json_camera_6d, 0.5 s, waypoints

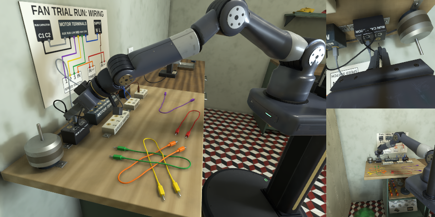R -290 16 579, -79 55 28, 0 45 -89, 10. Base. Camera 388, 6 -89 -44
{"arm": {"position": [-0.290, 0.016, 0.579], "rotation": [0.617, 0.705, 0.351, 0.000, 0.446, -0.895], "gripper": 0.010}, "base": [0.000, 0.000, 0.000]}

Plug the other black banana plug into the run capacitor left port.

{"arm": {"position": [-0.290, 0.030, 0.585], "rotation": [0.617, 0.705, 0.351, 0.000, 0.446, -0.895], "gripper": 0.000}, "base": [0.000, 0.000, 0.000]}
